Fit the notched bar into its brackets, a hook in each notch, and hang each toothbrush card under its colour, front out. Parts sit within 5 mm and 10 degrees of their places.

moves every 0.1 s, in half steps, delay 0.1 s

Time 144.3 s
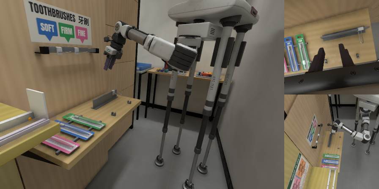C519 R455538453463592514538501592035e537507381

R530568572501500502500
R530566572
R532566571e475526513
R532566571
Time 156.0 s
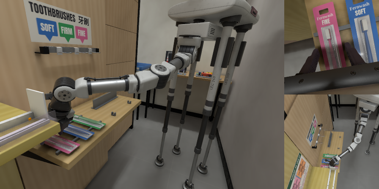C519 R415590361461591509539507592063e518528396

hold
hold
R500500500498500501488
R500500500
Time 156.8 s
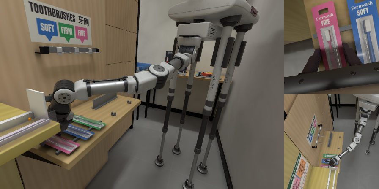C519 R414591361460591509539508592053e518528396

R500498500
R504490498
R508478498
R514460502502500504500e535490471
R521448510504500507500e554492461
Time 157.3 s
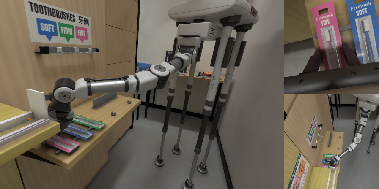C519 R416586361459591509539508592053e522527393

R526450525506500512500
R527458544511500521500
R529462557512500528500
R531462565514502531500
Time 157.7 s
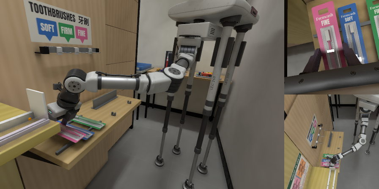C519 R422577369447584514537508592053e540533385

R533460568515502533500e592560495
R533460568516500535500e589562506
R533460568516500535500e579566518
R532460571516502535500e571568529
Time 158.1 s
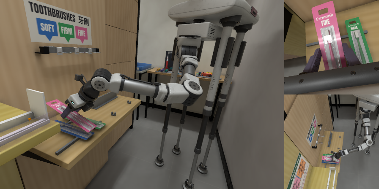C519 R428569382430568521536508593053e559547386

R530460570515502533500
R527460569515500533500
R525460570513500534500
R523460571513502534500
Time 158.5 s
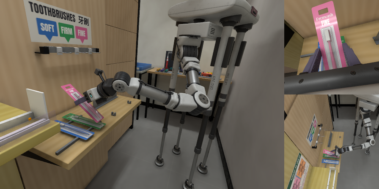C519 R435560399414543528534507594053e571562396

R519460571515502533500e530562559
R517462572514500531500e525558561
R515462573514500531500e518560570
R513462572512502532500e510558576
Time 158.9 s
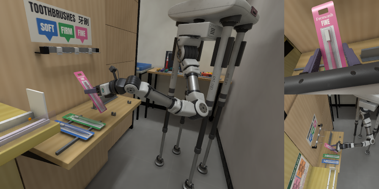C519 R439552413407522531533505594053e577575410

R510462571512502532500e506554580
R508462572514500531500e500550583
R507464575514500531500e497544585
R505464574514502531500
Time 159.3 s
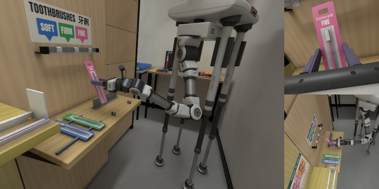C519 R441544429405496532532503595053e577586428

R505464574512502532500
R504464572511500530500
R502468564512500528500
R503474555509500522500
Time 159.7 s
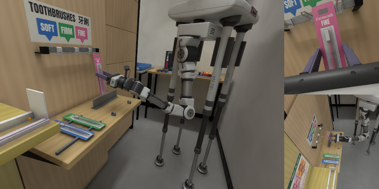C519 R442536445409471531532502595053e576591442

R503484537506500517500
R501490524505500509500
R499494512502502504500
hold
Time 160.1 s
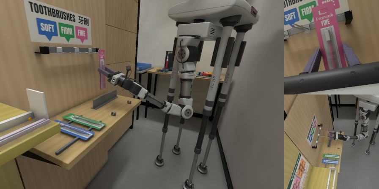C519 R443533453413461530532501595053e576592445

hold
hold
R491502505
R482504509
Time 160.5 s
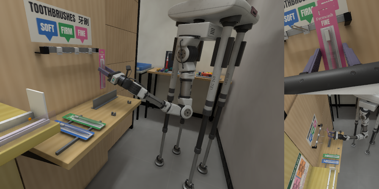C519 R442533453413460530533501595053e575592446

R477506512
R474504511
R472504510500498500500
R470504511
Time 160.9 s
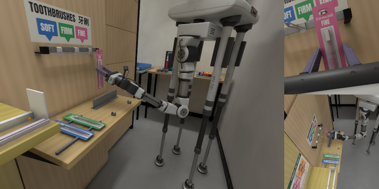C519 R436534456413460530532501595053e568593454

R472502510
R478502509
R488502506
hold
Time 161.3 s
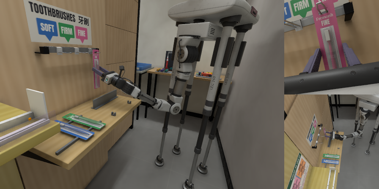C519 R432534458413460530532501595053e561594466

hold
hold
R500500500500500500511
hold
hold
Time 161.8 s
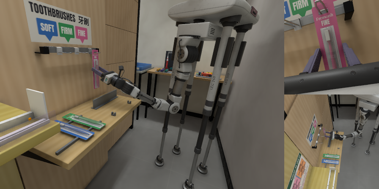C519 R432534458413460530532501595060e561594466

hold
R505500497
R514502493
R529500487e547498417
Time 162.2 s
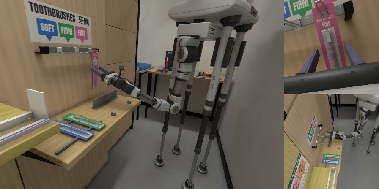C519 R434534457413460530532501595064e564594461

R548502480e569490394
R553510468497500495500
R546514463495502487500
R531514464494502480500
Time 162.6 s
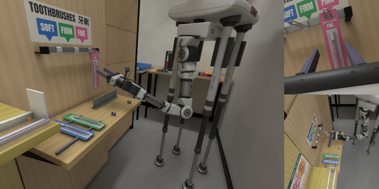C519 R443536451411465531532501595064e579590440

R511516460489502474500
R499516458487502471500
R495520455487500466500
R495522455488500463500e483486466
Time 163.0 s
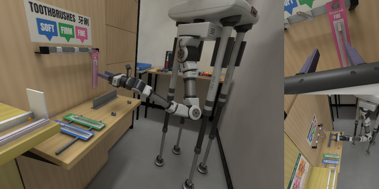C519 R444540440406492534533503594064e581585427

R497522454489500465500e478482462
R496522453489500465500e482472444
R496524453487502466500e486458429
R497524454487502466500
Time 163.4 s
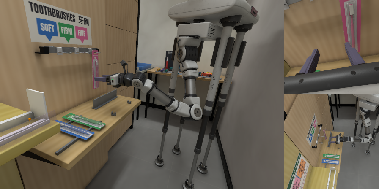C519 R443545430408519534535503594064e577579416

R497526454489500465500
R495526455486500464500
R495528455486502464500
R495530455487502466500
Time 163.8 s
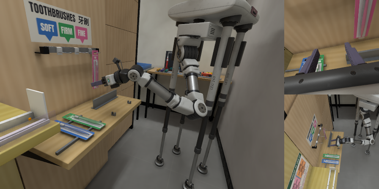C519 R442550421415543531536503593064e573567400

R493532456487500466500
R493534456489500465500
R493534456487502466500
R493536456486502464500
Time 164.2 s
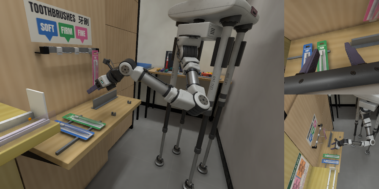C519 R441557411429565527537502593064e566554390

R493536456486500464500
R493536456487500466500
R493536456487502466500e452440477
R491538460488502468500
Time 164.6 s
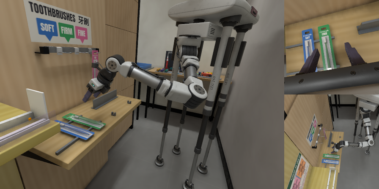C519 R439565402449584520539501592064e556541384

R490544467490500472500
R484552477492500480500
R478560489495500487500
R481554498496500493500
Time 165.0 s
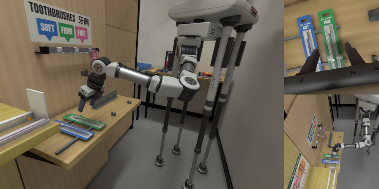C519 R436576396464592515539500592064e546537385

R488538502
R493520504
R496508502
hold
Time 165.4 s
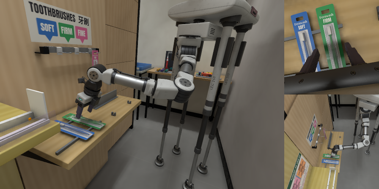C519 R434581397465592514539501592064e544539386

hold
R498506501
R495512503
R489524506e493502504
R488532506
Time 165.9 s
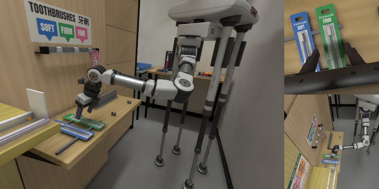C519 R433584397465592514539501592064e544540387

R488534506
R488532506
R490524503
R492516502
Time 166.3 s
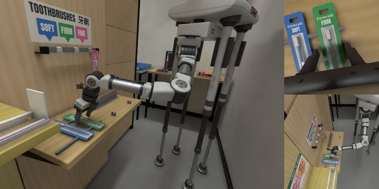C519 R430591398465592514539501592064e541542389

hold
R498502501
R500500500500500500488
hold
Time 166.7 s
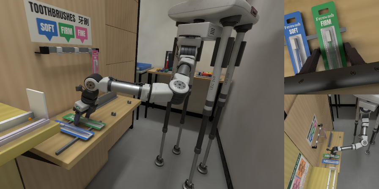C519 R430592399465592514539501592063e541542389

hold
hold
R500498500
R504490498
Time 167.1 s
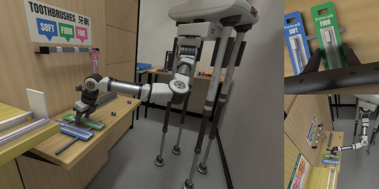C519 R430591399465592514539501592053e541542389

R508478498
R512462498501500502500
R515450499503500505500
R514450502506500511500e532496488
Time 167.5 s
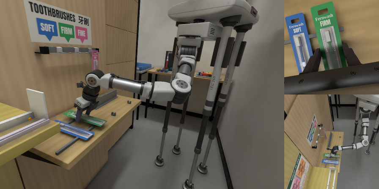C519 R433583398462591515539501592053e544541387

R511458508507500519500e541510492
R512464514511500526500e552530500
R513464520514500531500e559542505
R513462520515500533500
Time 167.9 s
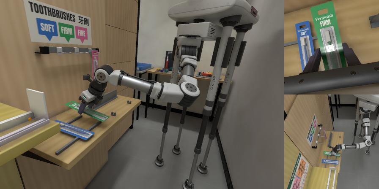C519 R435576401447582522539501592053e554546387

R515460519515500533500
R515458519513500534500
R513460520513500534500
R511460521516500535500
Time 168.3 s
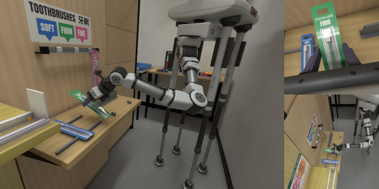C519 R438566406427561530539501592053e566557392

R508458520516500535500
R507458521513502534500
R503460523512502532500e522542543
R502460526515500533500e517542545
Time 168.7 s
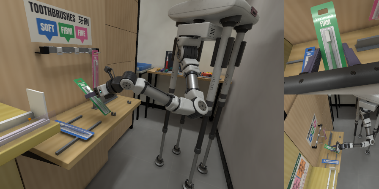C519 R439558411416540535539501592053e572568401

R500462527515500533500
R498462526512500532500
R493460526512500532500
R491460527515500533500
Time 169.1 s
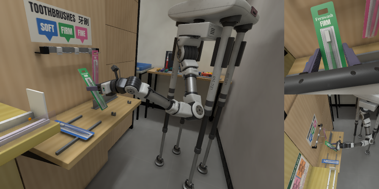C519 R439549417409515538539501592053e573577412

R490462528515500533500
R488464529514500531500
R486464530512500532500
R486464530512500532500
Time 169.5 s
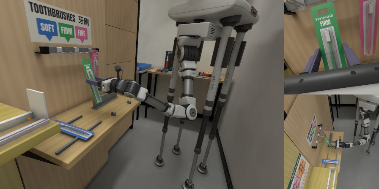C519 R436541423408489539539501592053e569584424

R486464530513500529500
R489468526512500528500
R490474521510500524500
R492482515506500517500
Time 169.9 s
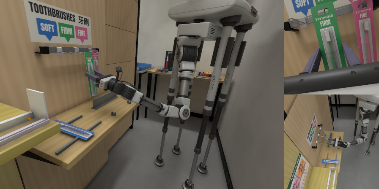C519 R433534429413467537539501592053e564588433

R496488509503500510500
R500494504503500505500
hold
hold
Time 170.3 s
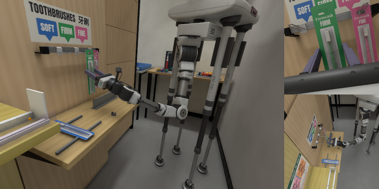C519 R433532430415462536539501592053e563588435

hold
R493500504
R485500506
R480500508498500501500
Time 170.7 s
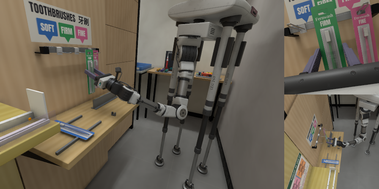C519 R431532431415462536539501592053e562588434

R478500509
R478502509
R478504509
R476502510e485492485
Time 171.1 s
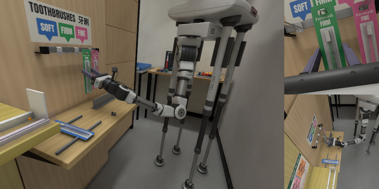C519 R426533433415462537539502592053e559587431

R473502509e483490484
R477502507e484492490
R483502506e488496495
R491500505e494498497
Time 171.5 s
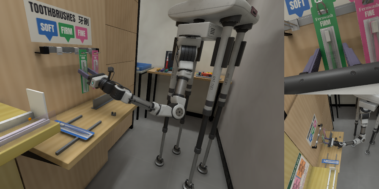C519 R421533435415462537539502592053e556585429

Re497500499
hold
hold
R500500500500500500511
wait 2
